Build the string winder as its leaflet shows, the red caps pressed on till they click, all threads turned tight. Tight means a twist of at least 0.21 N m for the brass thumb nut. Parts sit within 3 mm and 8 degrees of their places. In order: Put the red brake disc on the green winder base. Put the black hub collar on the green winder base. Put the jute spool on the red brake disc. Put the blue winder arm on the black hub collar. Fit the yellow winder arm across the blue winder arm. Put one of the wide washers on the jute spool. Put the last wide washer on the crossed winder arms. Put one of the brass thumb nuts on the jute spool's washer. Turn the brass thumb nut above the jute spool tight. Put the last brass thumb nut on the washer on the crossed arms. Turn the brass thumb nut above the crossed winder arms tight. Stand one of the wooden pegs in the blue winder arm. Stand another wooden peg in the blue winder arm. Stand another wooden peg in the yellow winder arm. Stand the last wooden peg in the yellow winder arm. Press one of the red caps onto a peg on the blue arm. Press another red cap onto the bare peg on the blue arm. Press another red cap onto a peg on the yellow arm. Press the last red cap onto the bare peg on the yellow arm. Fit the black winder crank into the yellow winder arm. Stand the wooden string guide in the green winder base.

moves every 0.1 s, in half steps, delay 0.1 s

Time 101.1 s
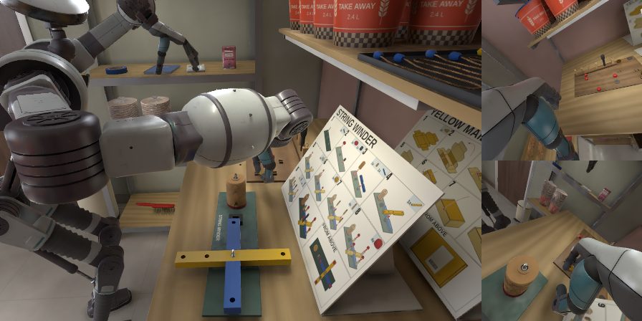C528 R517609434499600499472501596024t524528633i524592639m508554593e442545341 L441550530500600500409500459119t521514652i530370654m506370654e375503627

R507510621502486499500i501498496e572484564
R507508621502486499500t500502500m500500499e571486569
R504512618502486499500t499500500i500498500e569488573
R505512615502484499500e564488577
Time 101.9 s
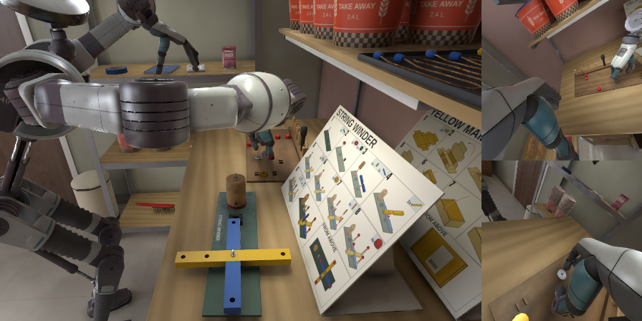C528 R518615479500600499453501588023t524528633i525589635m508554593e467540370 L441550530500600500409500459119t521514652i530370654m506370654e375503627

R493512533
R495512519500498500500
R500498510
R500502503503498500500
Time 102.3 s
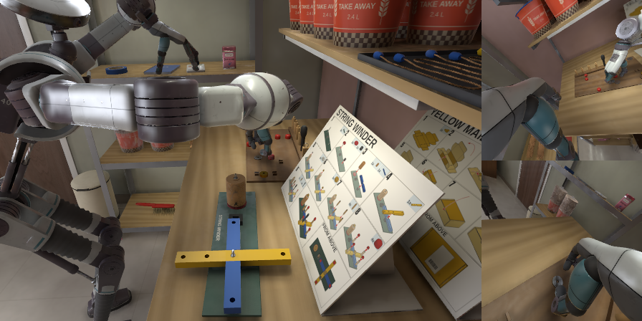C528 R517617484500600499451501587023t524528633i525589635m508554593e469541374 L441550530500600500409500459119t521514652i530370654m506370654e375504627

R500500500
R500500500500500500500
hold
hold
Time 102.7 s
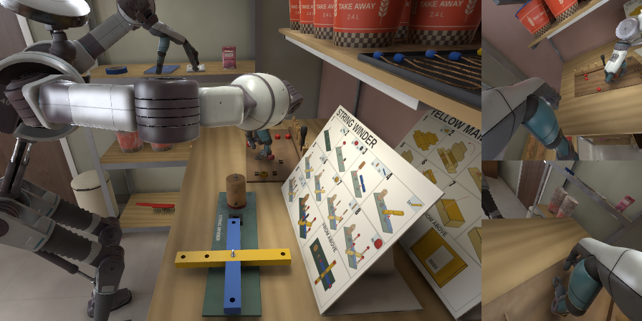C528 R517617484500600500450500587023t524528633i525589635m508554593e470541374 L441550530500600500409500459119t521514652i530370654m506370654e375504627

hold
R500512500
R501524502
R501528502
R503524500
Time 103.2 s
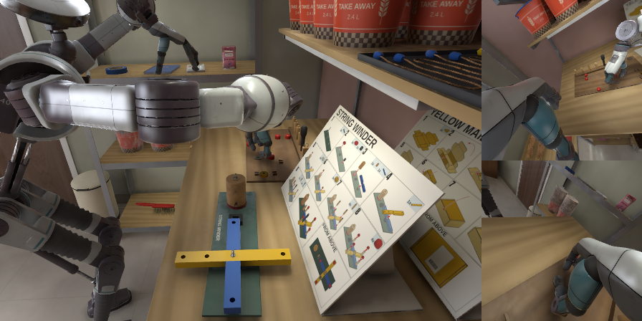C528 R517621484500600500450500587024t524528633i525589635m508554593e470542375 L441550530500600500409500459119t521514652i530370654m506370654e375504627

R500514500
hold
R499500498
hold
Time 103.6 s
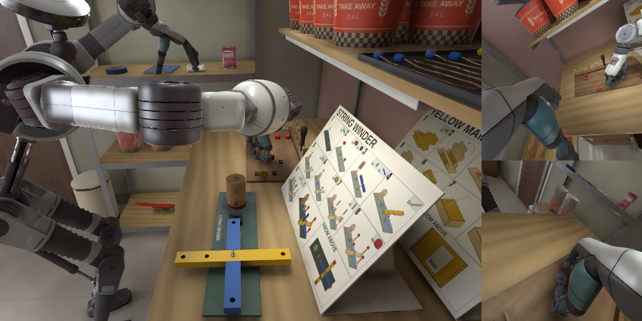C528 R517623484500600500450500587023t524528633i525589635m508554593e470543375 L441550530500600500409500459119t521514652i530370654m506370654e375504627

R500502500
R500504500
R500506500
R500506500
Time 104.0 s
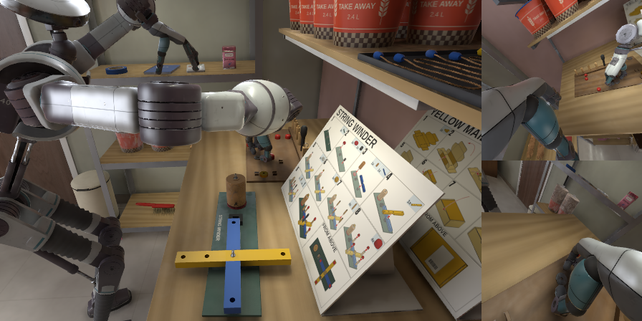C528 R517624484500600500450500587023t524528633i525589635m508554593e470543375 L441550530500600500409500459119t521514652i530370654m506370654e375504627

R500508500
R500508500
R500500500
hold
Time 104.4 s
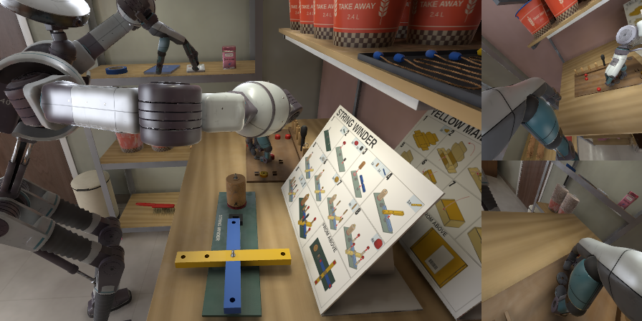C528 R517624484500600500450500587023t524528633i525588634m508554593e470543375 L441550530500600500409500459119t521514652i530370654m506370654e375504627

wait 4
Rt500502500i500498501
Rt500505500i501495501
Ri501495500
Rt500504500i501495500
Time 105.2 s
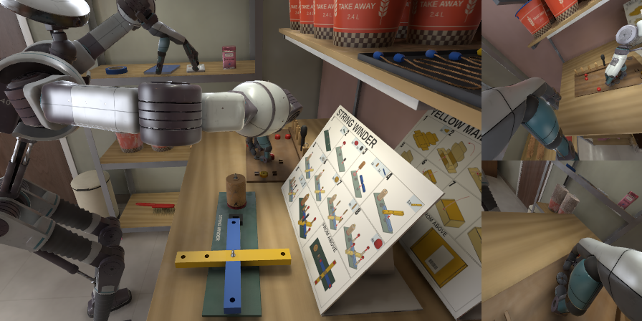C528 R517624484500600500450500587019t524530634i525586636m508554593e470543375 L441550530500600500409500459119t521514652i530370654m506370654e375504627

Ri501495500
Ri500495500
Rt500502500i500495500
Rt500503500i500495500
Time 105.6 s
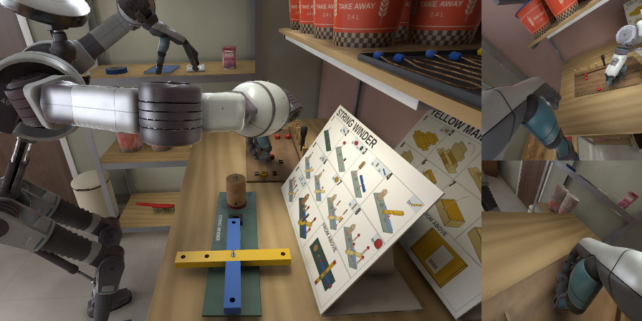C528 R517624484500600500450500587013t524533634i526580635m508554593e470543375 L441550530500600500409500459119t521514652i530370654m506370654e375504627

Rt500504500i501495500
Ri501495500
Rt500500499i500499499
Rt500502498i500497498m500500497
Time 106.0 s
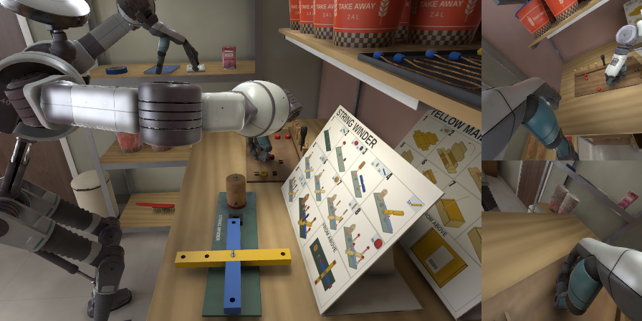C528 R517624484500600500450500587010t524535634i527577636m508554593e470543375 L441550530500600500409500459119t521514652i530370654m506370654e375504627

Rt500503498m500499496
Rt500505499i500496499
Ri501496499m500500496
Rt500504498m500500496
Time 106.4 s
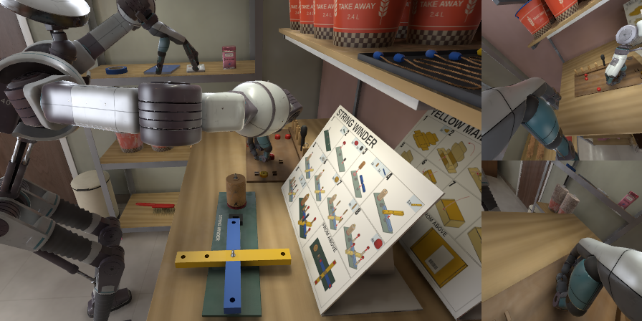C528 R517624484500600500450500587010t524535634i526577635m508553589e470543375 L441550530500600500409500459119t521514652i530370654m506370654e375504627

Rm500500496
R500500500m500500496
R500494500
R500490500m500501497
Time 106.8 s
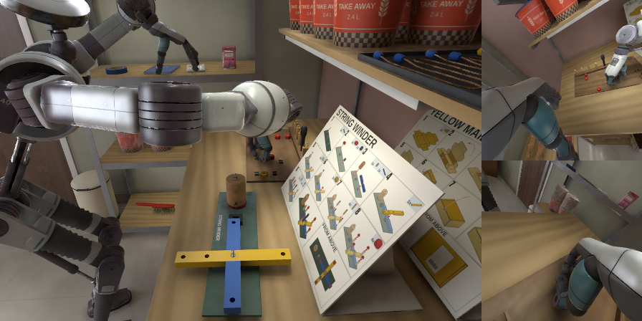C528 R517624484500600500450500587010t524535634i527577636m508554584e470543375 L441550530500600500409500459119t521514652i530370654m506370654e375504627

R500482500
R499478498
R495472486500496500500
R490470470500490500500
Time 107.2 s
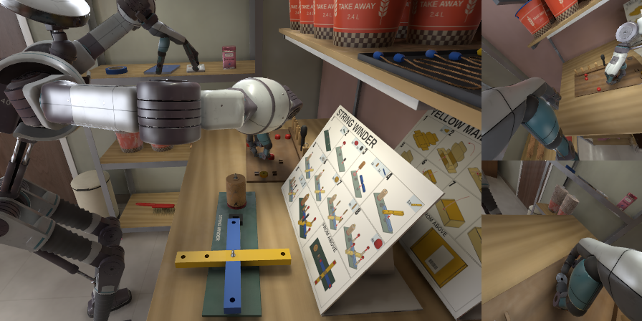C528 R516620484500600500450500587010t524535634i527577636m508555581e469541374 L441550530500600500409500459119t521514652i530370654m506370654e375504627

R482466451500484500500
R478464431500478500500
R473464415500472500500
R470466402498468501500
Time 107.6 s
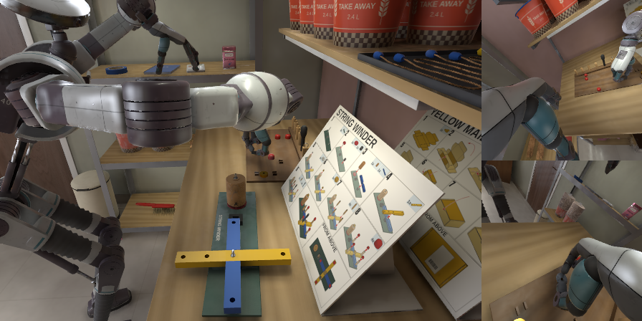C528 R513613472501600500439500579010t524535634i527577636m509555581e463540365 L441550530500600500409500459119t521514652i530370654m506370654e375504627

R469468398498466501500
R471470396498466501500
R471468396497468502500
R471466396497468502500e462510456
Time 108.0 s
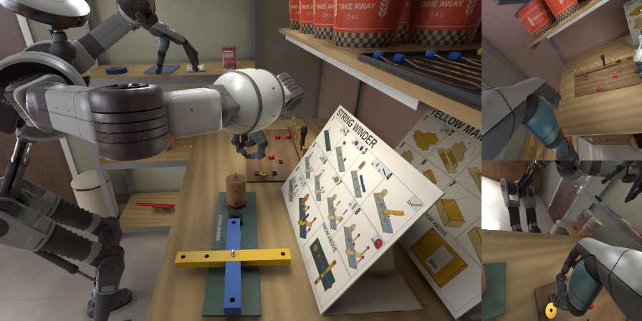C528 R506606450501600501422500562010t524535634i527577636m509555581e454540354 L441550530500600500409500459119t521514652i530370654m506370654e375504627

R474464397497466502500
R476466400497466502500
R479470410497468502500
R482478423497472502500
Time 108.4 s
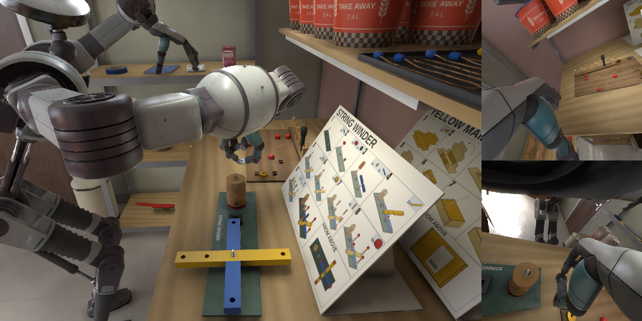C528 R501598429500600501409500542010t524535634i527577636m509555581e446542345 L441550530500600500409500459119t521514652i530370654m506370654e375504628

R484490437497478500500
R488500449497482500500
R493506465
R497506480498494501500
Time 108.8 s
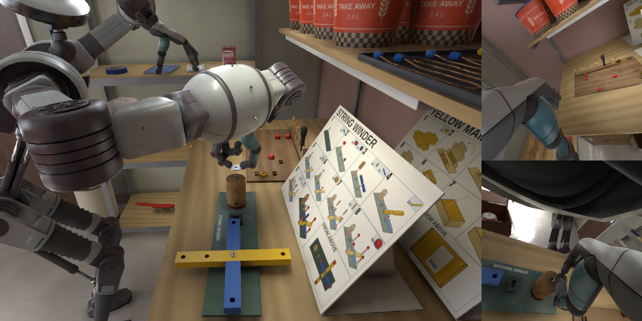C528 R498597416501600501404500528010t524535634i527577636m509555581e441543341 L441550530500600500409500459119t521514652i530370654m506370654e375504627

hold
R499502498
hold
Rt501503499i500495498m500501499
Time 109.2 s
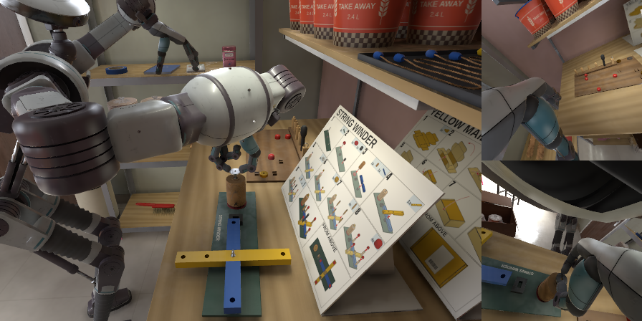C528 R498597414500600500403500526010t524535634i527577636m509555581e441543341 L441550530500600500409500459119t521514652i530370654m506370654e375504627

hold
hold
hold
R503504500
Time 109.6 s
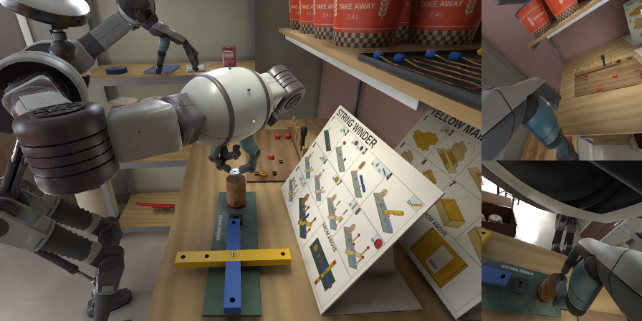C528 R498597414500600500403500526011t525535634i526577636m508556581e441543341 L441550530500600500409500459119t521514652i530370654m506370654e375504627

R503506500
R500510500
R500510500
R500510500
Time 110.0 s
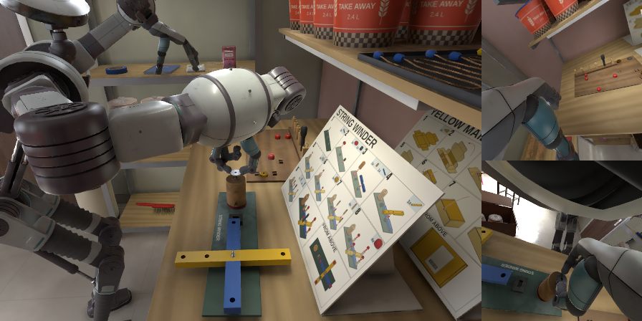C528 R498599414500600500403500526011t525535634i526577636m508556581e441543341 L441550530500600500409500459119t521514652i530370654m506370654e375504627

R500510500
R500510500
R500510500
R500510500
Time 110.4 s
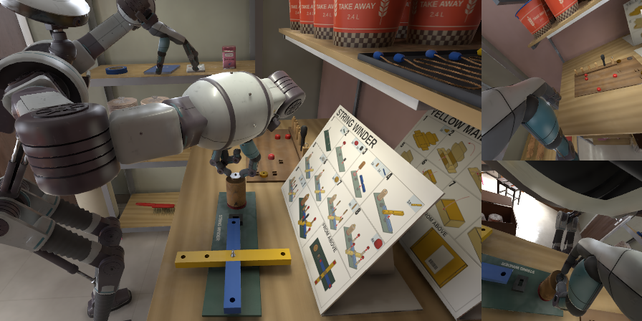C528 R498601414500600500403500526011t525535634i526577636m508556581e441544341 L441550530500600500409500459119t521514652i530370654m506370654e375504627

R500508500
R500504500
R500500500
hold
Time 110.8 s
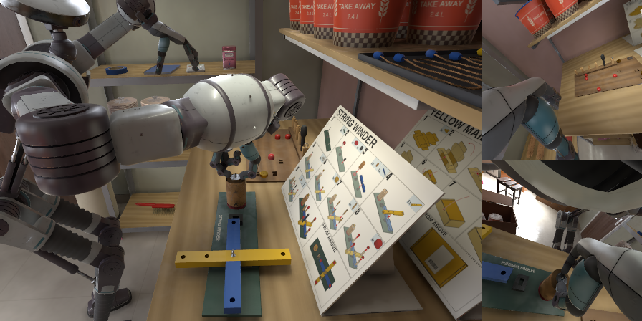C528 R498602414500600500403500526011t525535634i526577636m508556581e441544341 L441550530500600500409500459119t521514652i530370654m506370654e375504627

hold
hold
hold
hold
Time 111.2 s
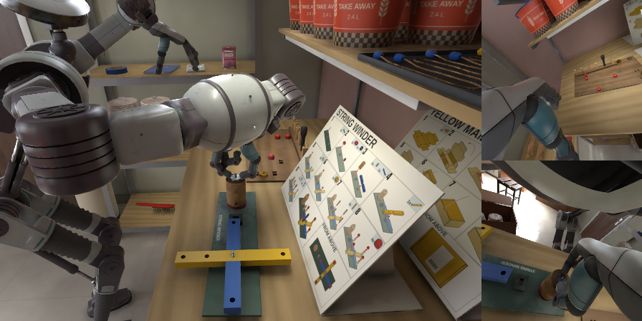C528 R498602414500600500403500526011t525535634i526577636m508556581e441544341 L441550530500600500409500459119t521514652i530370654m506370654e375504627

Rt500502499i501497499
Rt500501500i500499500
Rt500499500i500501500
hold
Rt500498500i500502500
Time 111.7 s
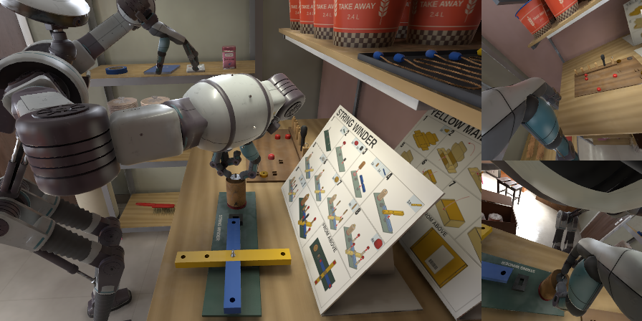C528 R498602414500600500403500526012t525534634i526577636m508556581e441544341 L441550530500600500409500459119t521514652i530370654m506370654e375504627

Rt500497500i500504500m500499502
R500498500t500495500i499508500m500499506
Rt499492501i498510500m500499509
Rt499495499i499508499m500500509
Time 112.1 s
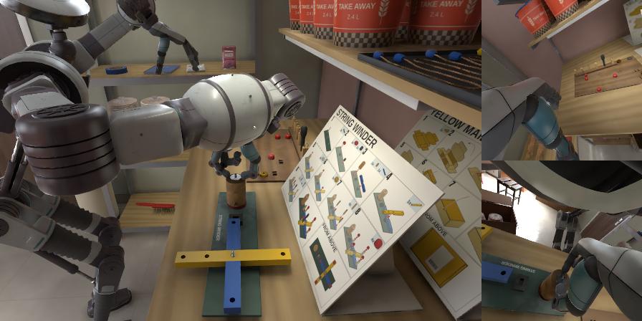C528 R498602414500600500403500526020t525529634i525585636m508554586e441544341 L441550530500600500409500459119t521514652i530370654m506370654e375504627

Rt499498499m500500506
Rt500501499
Rm500500502
Rt500501500
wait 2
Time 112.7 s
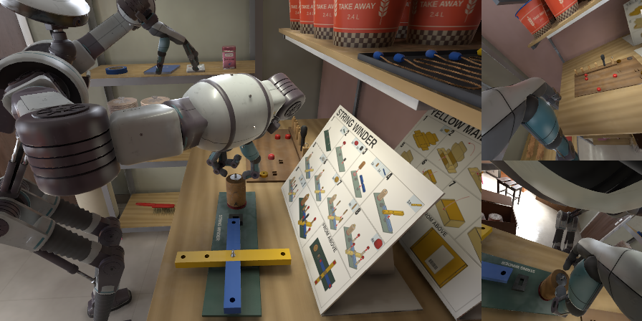C528 R498602414500600500403500526024t524527633i525589635m508554593e441544341 L441550530500600500409500459119t521514652i530370654m506370654e375504627

hold
R500496500
R500486500
R500478500500502500500
R504474502500506500500
R509476505500512500500
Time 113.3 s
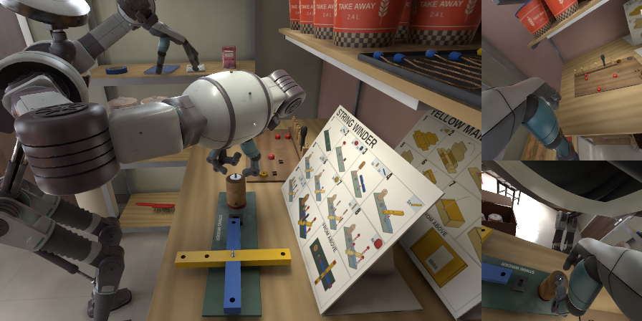C528 R498599415500600500404500527024t524527633i525589635m508554593e441543341 L441550530500600500409500459119t521514652i530370654m506370654e375504627

R519484511500524500500
R526492518500538500500
R534500522500548500500
R539506525500554500500
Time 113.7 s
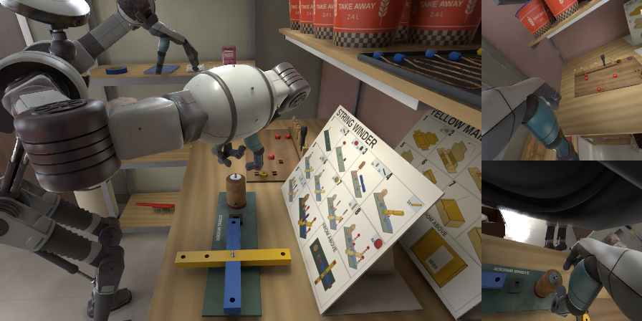C528 R502596417500600499412500547024t524527633i525589635m508554593e442542341 L441550530500600500409500459119t521514652i530370654m506370654e375504627

R541514527502558499500
R542518528502560499500
R542520528502562499500
R542520531502562499500
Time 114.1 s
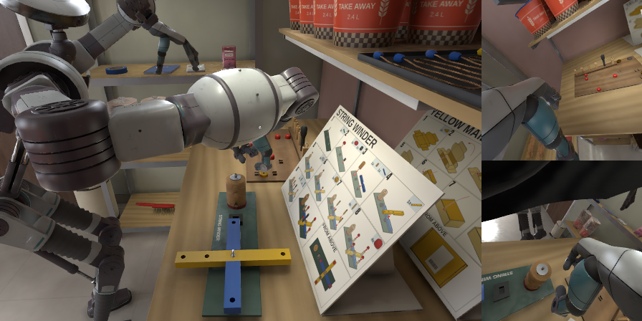C528 R511599423499600499439500579024t524527633i525589635m508554593e441543341 L441550530500600500409500459119t521514652i530370654m506370654e375504627

R542522531503560498500
R542522531502560496500e491516489
R542518531502560496500
R542518531502560499500
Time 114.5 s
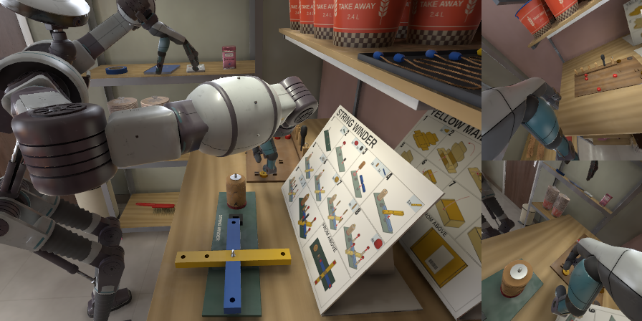C528 R520603430499600499479501598024t524527633i525589635m508554593e440545340 L441550530500600500409500459119t521514652i530370654m506370654e375504627

R543516533502560499500
R544516532500560497500
R544512532502560496500
R546512530502560496500
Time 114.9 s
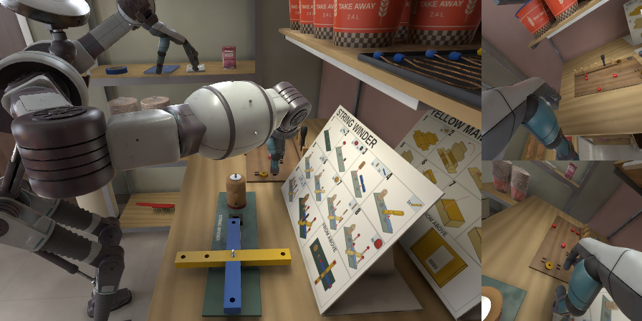C528 R529606437498600499523501597024t524527633i525589635m508554593e440544340 L441550530500600500409500459119t521514652i530370654m506370654e375504627

R546510527502560496500
R546510527500560497500
R547508525500560497500
R548508523500560497500e523488520
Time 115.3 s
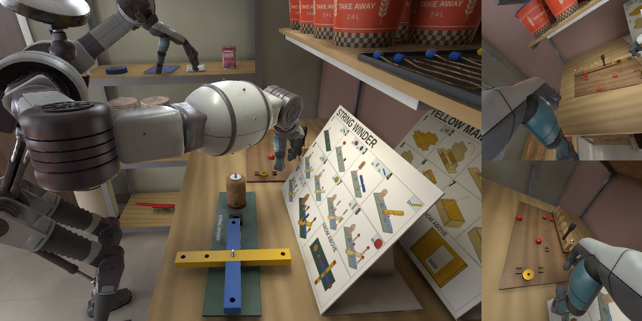C528 R539608442498600500563501578024t524527633i525589635m508554593e444541343 L441550530500600500409500459119t521514652i530370654m506370654e375504627

R549510521500560497500e528488526
R550512519499560498500e537488535
R551514517498560497500
R548514513498558497500
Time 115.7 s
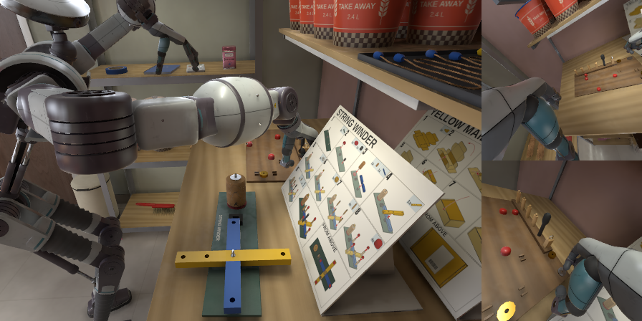C528 R550611447498600501590501544024t524527633i525589635m508554593e451538350 L441550530500600500409500459119t521514652i530370654m506370654e375503627

R541520511498552497500
R534522509499544498500
R526526505499534498500
R517522502499524498500
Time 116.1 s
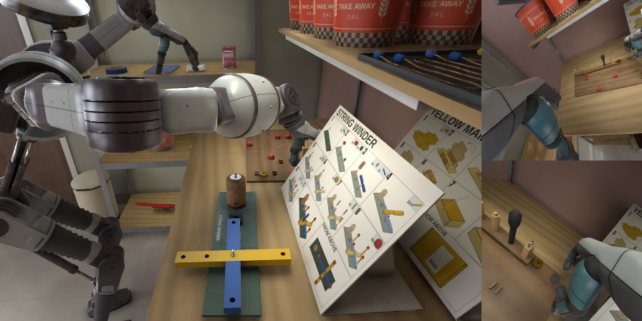C528 R558615449499600501600501510024t524527633i525589635m508554593e458536359 L441550530500600500409500459119t521514652i530370654m506370654e375504627

R511516501499516498500
R506510501499508498500
R501504502499504498500
hold
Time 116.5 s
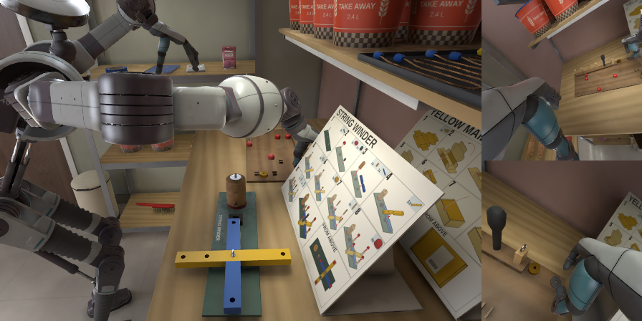C528 R560618449500600501600500499024t524527633i525589635m508554593e460536362 L441550530500600500409500459119t521514652i530370654m506370654e375504627

R500500500
hold
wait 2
R497510502
R496520505
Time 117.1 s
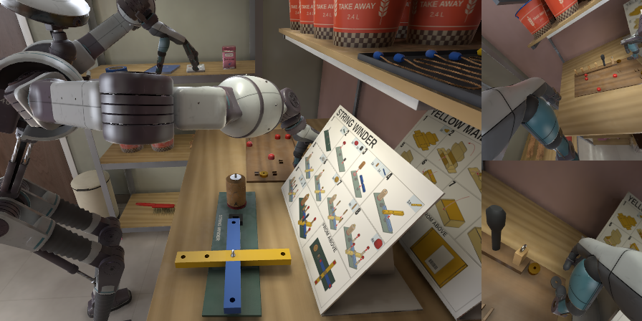C528 R560618449500600500600500499024t524527633i525589635m508554593e461536362 L441550530500600500409500459119t521514652i530370654m506370654e375504627

R498526504
R500524500
hold
R500504500
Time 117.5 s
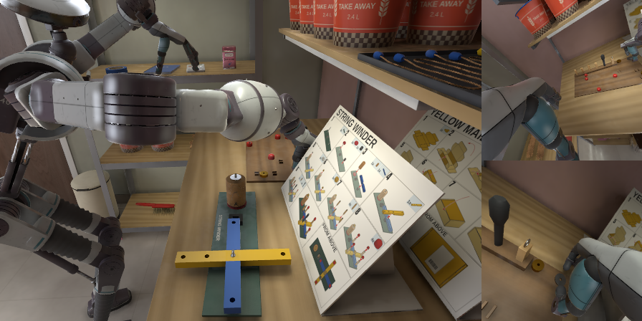C528 R559623450500600500600500499024t524527633i525589635m508554593e461537362 L441550530500600500409500459119t521514652i530370654m506370654e375504627

hold
hold
R500502500
R500506500
R500508500
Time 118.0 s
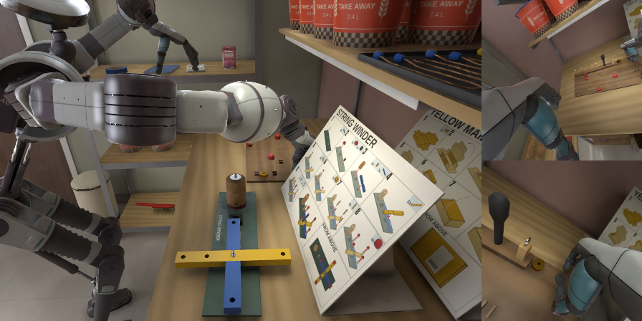C528 R559623450500600500600500499024t524527633i525589635m508554593e461537363 L441550530500600500409500459119t521514652i530370654m506370654e375504627

R500508500
R500506500e500512497
R500506500e500510497 Le499496498
R500500500e501496502
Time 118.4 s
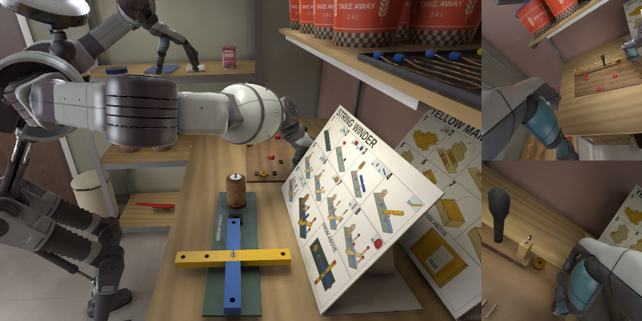C528 R559624450500600500600500499023t524528633i525589635m508554593e462538362 L441550530500600500409500459119t521514652i530370654m506370654e375503627

Re500492503 Le501506502
hold
hold
hold
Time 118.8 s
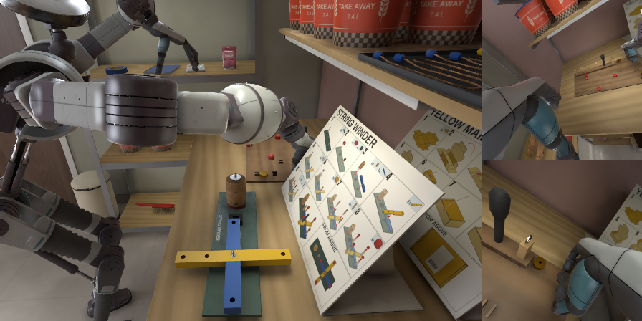C528 R559624450500600500600500499023t524528633i525589635m508554593e462537363 L441550530500600500409500459119t521514652i530370654m506370654e375504628

hold
Rt500502500i500498500
Rt500505500i500495500
hold
